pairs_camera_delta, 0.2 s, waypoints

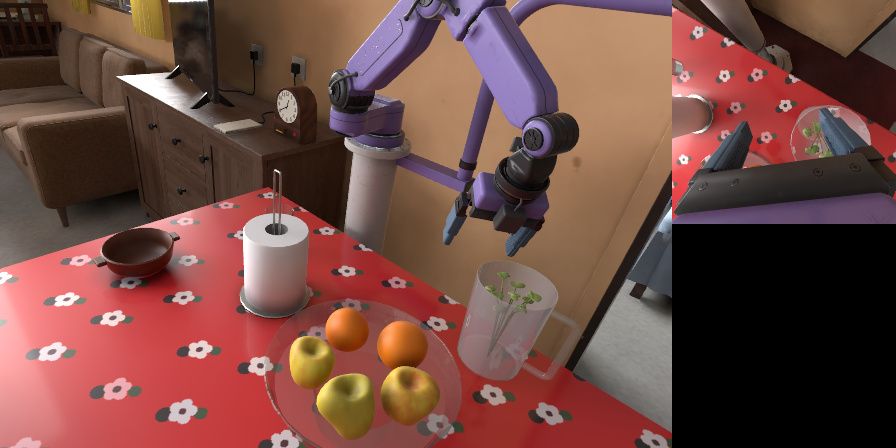R 234 26 674, -12 62 78, 98 18 1, 94. Camera 560, 9 -86 -51

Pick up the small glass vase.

position x=-41 y=-5 z=+37 rotation rx=+5.1 ry=-7.4 rz=-1.3
